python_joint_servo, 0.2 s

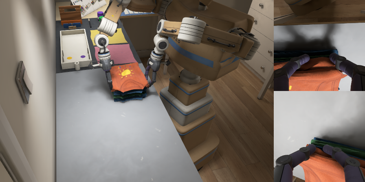R joints 111 9 -126 68 -42 35 -88, 514 -90 835, 3 35 -94, -33 -88 -34, 13, tips 0 -15 146, 0 15 147. L joints 116 -14 -105 104 -67 4 99, 318 -25 829, 20 -7 -98, 33 94 0, 39, tips 0 28 146, 0 -27 146. Torso joints 389. Base. Camera 946 727 1584, -45 -61 -65, -82 57 4
right.servo_j([1.939, 0.159, -2.194, 1.189, -0.737, 0.604, -1.542])
right.gripper.move(0.013)
right.move_thumb(0.000, -0.015, 0.146)
right.move_index(0.000, 0.015, 0.147)
left.servo_j([2.024, -0.251, -1.827, 1.809, -1.172, 0.076, 1.732])
left.gripper.move(0.039)
left.move_thumb(0.000, 0.028, 0.146)
left.move_index(0.000, -0.027, 0.146)
torso.move(0.389)
base.move(0.000, 0.000, 0.000)

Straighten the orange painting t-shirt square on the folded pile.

right.servo_j([1.942, 0.163, -2.189, 1.202, -0.739, 0.597, -1.537])
right.gripper.move(0.014)
left.servo_j([2.029, -0.249, -1.826, 1.793, -1.172, 0.085, 1.715])
left.move_index(0.000, -0.028, 0.146)
